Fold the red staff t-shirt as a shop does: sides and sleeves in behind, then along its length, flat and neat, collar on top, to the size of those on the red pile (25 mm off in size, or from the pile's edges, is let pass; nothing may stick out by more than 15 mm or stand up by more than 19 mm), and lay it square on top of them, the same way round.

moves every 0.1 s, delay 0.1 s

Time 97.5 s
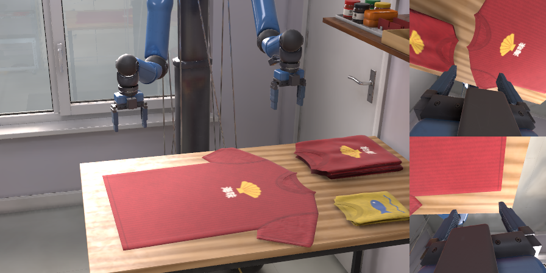C522 R433689719500600500408500460094e450654793 L571666716500600500408500460094e562627793

hold
B502497499
B507489496
B513478493
B519468489
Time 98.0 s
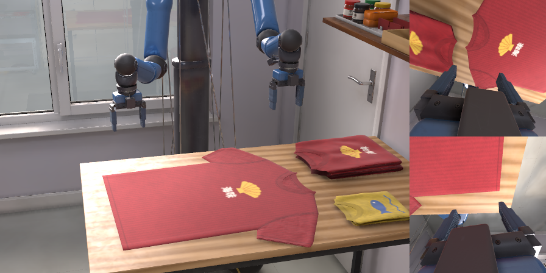C522 R430688717499600499408499461094e448654791 L569666713500600500408499461094e561627791

B524460486
B527454484
B529451483
B529451483
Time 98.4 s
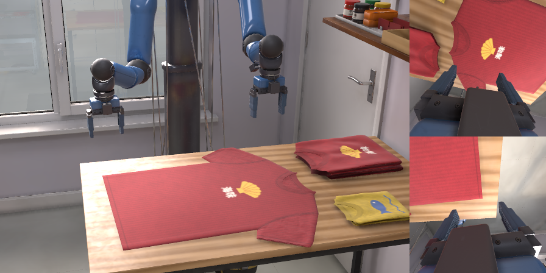C522 R411689702500600500406500465094e434654778 L548666692500600500406500465094e546627772

B528453484
B525457485
B521463487
L501499502 B517472490
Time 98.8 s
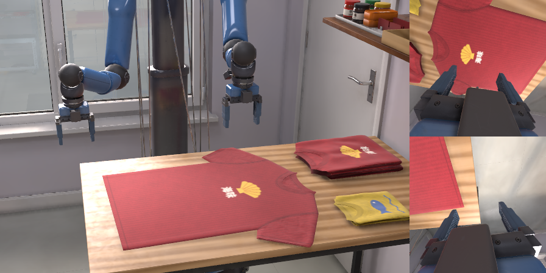C522 R389689687500600500405500470094e416654761 L526666670500600500405500470094e527627750

B511482493
B505492497
R504496504
hold
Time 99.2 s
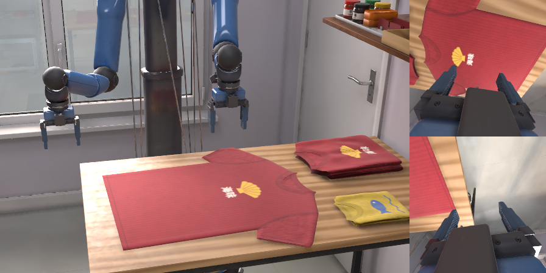C522 R381690682500600501404500471094e407654755 L517666663500600501404501471094e519627741

hold
hold
hold
R499501497500499500500 L499501498500501500500 B500500500
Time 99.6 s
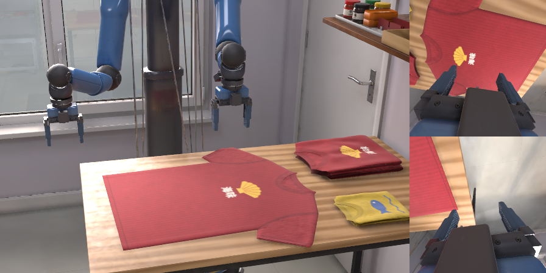C522 R382689683499600500404499471094e408654755 L519666665500600500404500471094e519627742

R502499497500498500500 L502500499500502500500
R506496496500496500500 L507498502500504500500
R509494494500494500497 L511498503500506500497
R511494490500492500500 L514499502500508500500
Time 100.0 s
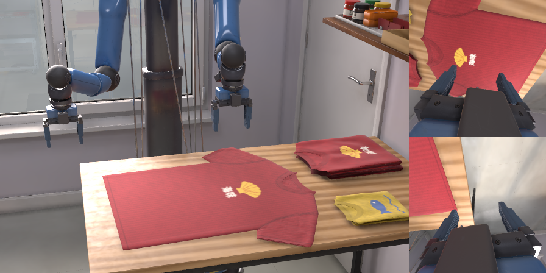C522 R383688681500600500406500467094e408653754 L521666664500600500403500476094e520627742

R512494486500490500494 L515499500500510500494
R515493482500488500500 L517498499500512500500
R517492481500486500500 L520498499500514500500
R519491479500484500500 L522498501500516500500
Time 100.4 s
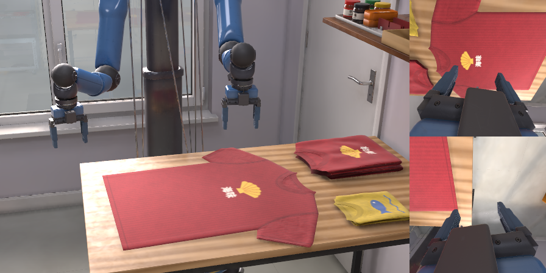C522 R390685675499600500412500452088e409652749 L528665664500600500400500492088e523627742

R521490478500483499495 L524498502500517500495
R521489478499483499500 L525497502500517500500
R521490478499484500497 L525498501500517500497
R521490477500484500500 L524498501500517500500
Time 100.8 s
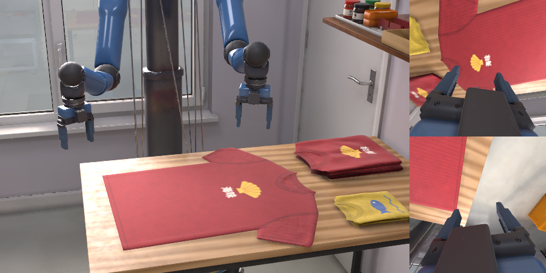C522 R398681665500600500428500431080e410649740 L539664665500600500402500518080e528626741

R521489477500483500497 L525498501500517499497
R520488478500483500500 L525498501500517499500
R521488478500483500497 L524498501500517500497
R521488478500483499500 L525497501500516500500
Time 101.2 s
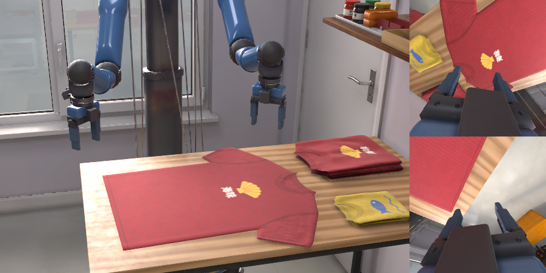C522 R406677656500600500445500416077e413644731 L548664665500600500408500540077e533624741

R521488479500484499497 L525497501500517500497
R521489478499484500500 L525498501500517500500
R521489478499483500500 L524498501500517500500
R520489478500483500500 L524497501500517500500
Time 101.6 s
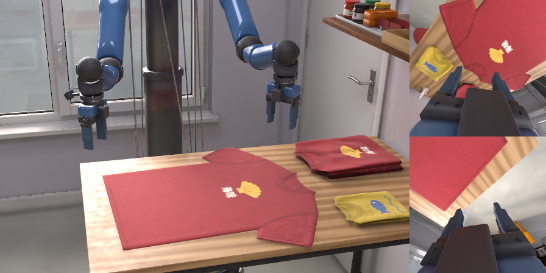C522 R417672644500600500472500404071e416637722 L561663665500600500424500565071e539621740

R520489478500483500495 L524497501500517500495
R520489478500483500500 L524498501500517499500
R521489478500484499497 L525498501500516499497
R520490479499485499500 L523497501500516500500
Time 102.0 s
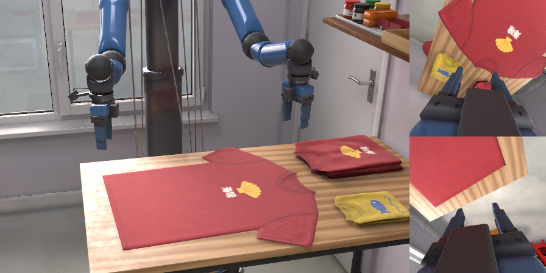C522 R426667634500600501498501400063e420629712 L571662665500600501443500583063e544618739

R518490481499485500500 L522497502500515500500
R515491483500487500500 L519499501500513500500
R513492485500489500497 L516498501500511500497
R511494489499491500500 L512498501500509500500
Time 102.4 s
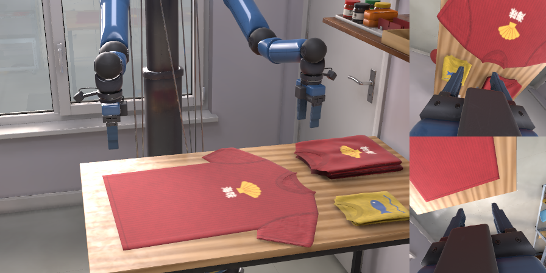C522 R433663626500600501519501402060e424618704 L581661665500600501463499593060e549614738

R508496492499494500500 L509498500499506500500
R505497494500496499500 L506499501499504500500
R503498496500497499500 L504500501500503500500
hold
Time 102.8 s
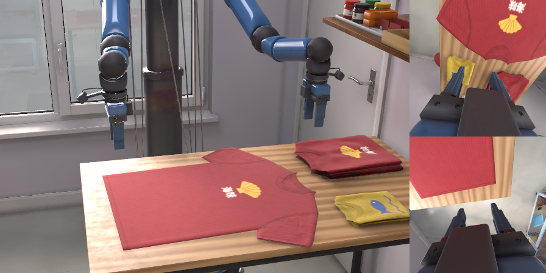C522 R437662622501600501528500404060e426613701 L585661665500600500471500596060e552612738

L500499500
hold
R500499501
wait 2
R500502500 L500502501
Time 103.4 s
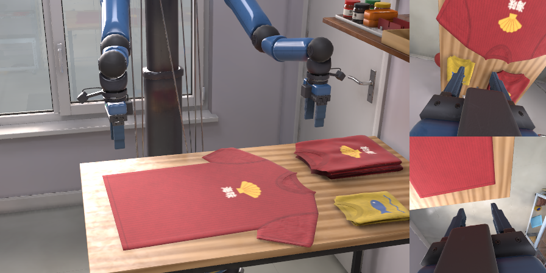C522 R437661622501600500528500404060e426612700 L585661665500600500472500596060e552611737

R500507500e500507500 L500506500e499507500
R500511500e500513500 L500511500e500513500
R500515500e500517500 L500515500e499517500
R500519500e500519500 L500519500e499519500
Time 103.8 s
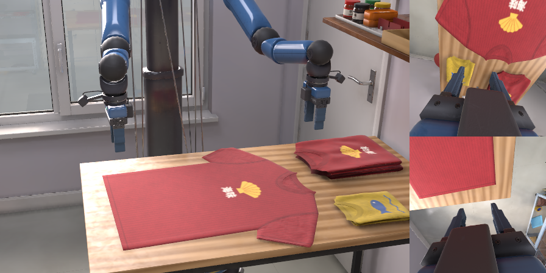C522 R437665622501600500528500404060e426615700 L585664665500600500472500596060e552614737

R500524500e500521501 L500523500e499521500
R500525500e500522501 L500525500e499522500
R500523500e500522500 L500524500e499522500
R500522500e500522501 L500522501e499522500
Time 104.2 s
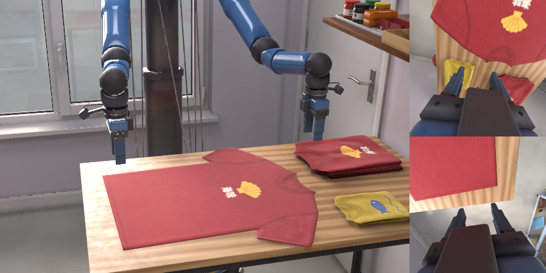C522 R437675622501600500528500404060e426624700 L585674665500600500472500596060e552623738

R500521500e500521501 L500521501e499522500
R499520501e500521500 L500521500e499521500
R499520501e500521501 L500521500e499521500
R500519500e500521500 L499519500e499521500
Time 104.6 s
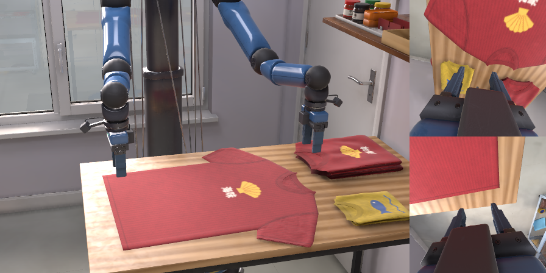C522 R437684622501600500528500404060e426633700 L585684665500600500472500596060e552633738

R500520500e501521500 L499519501e499521500
R500521500e501521500 L500520500e500521500
R500522500e500521500 L500522500e500521500
R500519500e500521500 L500520500e500521500
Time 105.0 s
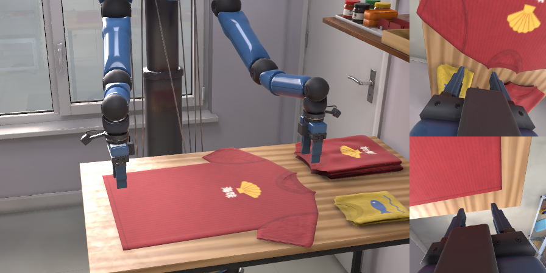C522 R437694622501600500528500404060e426643700 L585693665500600500472500596060e552642738

R500519501e500521500 L500519501e500521500
R500520501e500521501 L500520501e500521500
R500520500e500521500 L500521500e500520500
R500521500e500521500 L500521500e500521500
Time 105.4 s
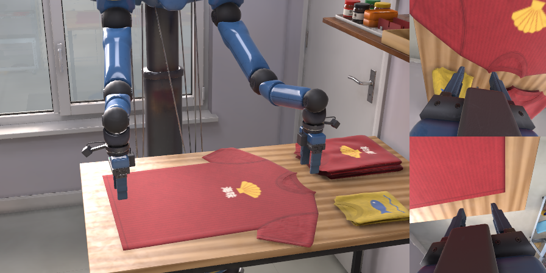C522 R437703622501600501528500404060e426652701 L585702665500600500472500596060e552652738

R500520500e500521500 L500520500e499521500
R500520500e500521500 L500520500e500521500
R500521500e500522500 L500521500e500522500
R500522501e500522501 L500521501e499522500
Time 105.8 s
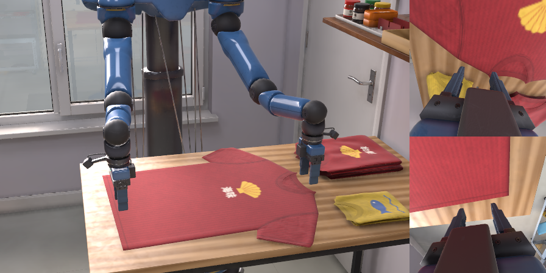C522 R437712622501600500528500404060e426661700 L585712665500600500472500596060e552661738

R500520501e500521501 L500519501e499521500
R500517500e500520500 L500517500e500520500
R500513500e500519499 L500514500e500519499
R500509500e500513500 L500509500e500514500
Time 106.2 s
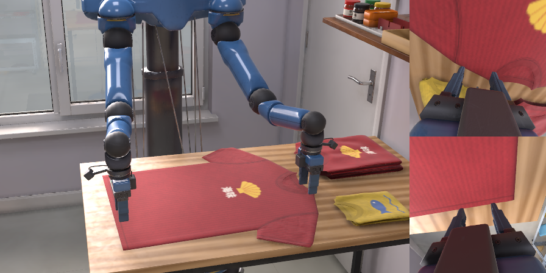C522 R437721622501600500528500404060e426671700 L585720665500600500472500596060e552670738

L500504500
hold
hold
hold
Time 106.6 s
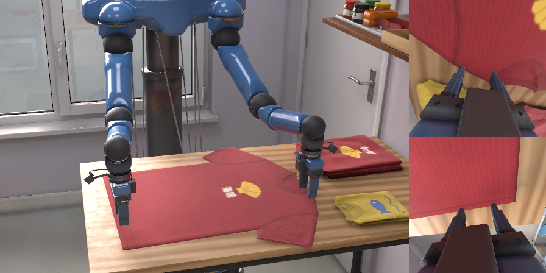C522 R437724622501600500528500404060e426674700 L585723665500600500472500596060e552673737

hold
R500501500 L500501501
R500503501 L500502501
R500504501 L500504501
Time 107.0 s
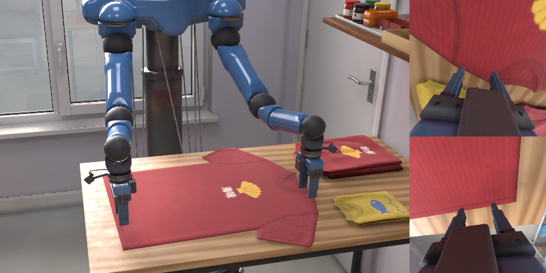C522 R437724622501600500528500404060e426674700 L585723665500600500472500596060e552674738

R500507501 L500508501
R501510501 L501511502
R501511501500500501500 L501512502
R501511502 L501511501
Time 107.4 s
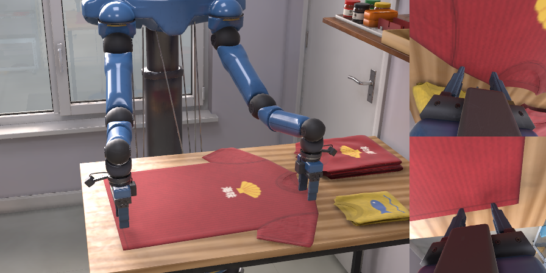C522 R437727622501600500528500404060e426675701 L585727666500600500472500596060e552674738

R501511502499500500500 L501511501
R501510501 L501510502
R500508501 L501508502
R500505501 L501505500
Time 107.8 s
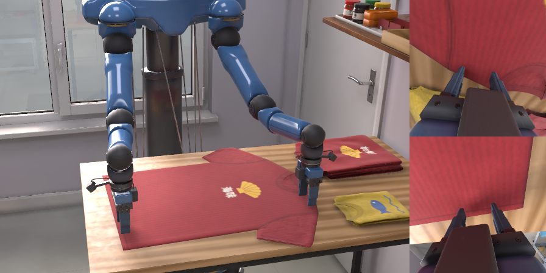C522 R437732623500600500528500404060e427677702 L585732666500600500472499596060e552676739

R500502501 L500503500
hold
R500500500
hold
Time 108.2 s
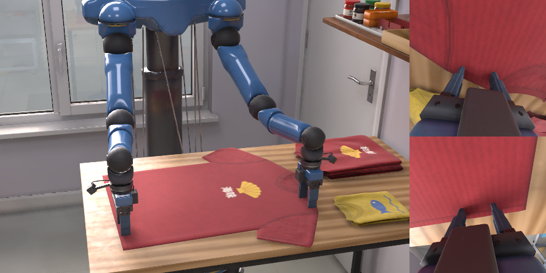C522 R438733623500600500528500404060e427677702 L586733666500600500472500596060e552676739

hold
hold
R500501500 L500501501
L500503501
R500501501 L500504500
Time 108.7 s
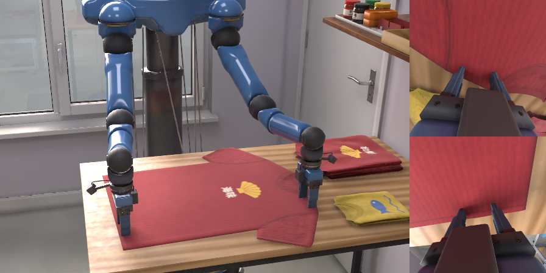C522 R438734623500600500528500404060e427677702 L586733666500600500472500596060e552676739

R500502501 L500504500
L500504500
R500502500
hold
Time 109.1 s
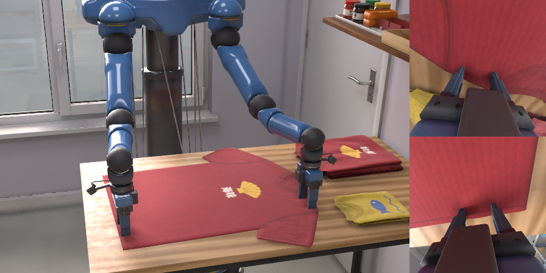C522 R437734623500600500528500404060e427677702 L586734666500600500472500596060e552675739

R500503499
hold
hold
hold
R500503500500500500492 L500504500500500499492
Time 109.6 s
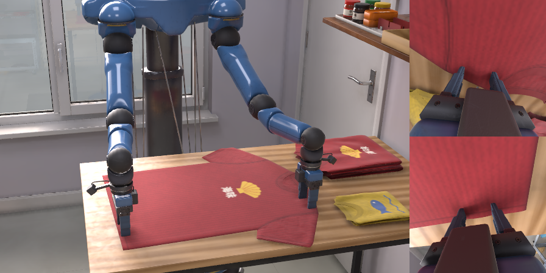C522 R437734623500600500528500404060e427677702 L586734666500600500472500596060e552675739

hold
L500504500500500500500
L500504500500500500504
hold
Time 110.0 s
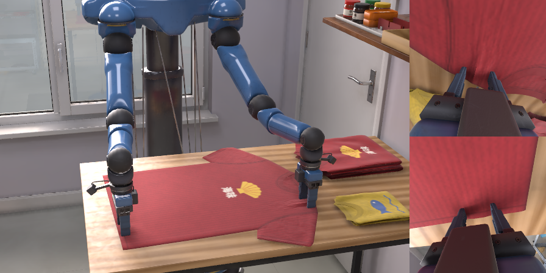C522 R437734623500600499528500404057e427677702 L586734666500600500472500596053e552676739

L500505500
R501502499500500500495 L500505500500500500495
R501503499
L500504500500500500494
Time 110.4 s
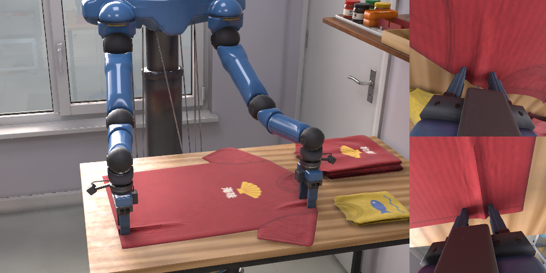C522 R437734623500600500528500404047e427677702 L586734666501600500472500596053e552676739

hold
hold
hold
R500503500500500500493 L500505500500500500493
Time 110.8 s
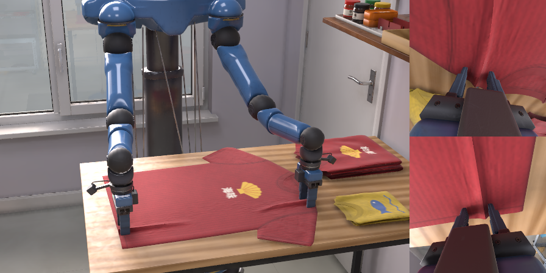C522 R437734623500600500528500404047e427677702 L586734667501600500472500596048e552676739

hold
L500504500
hold
R500504499
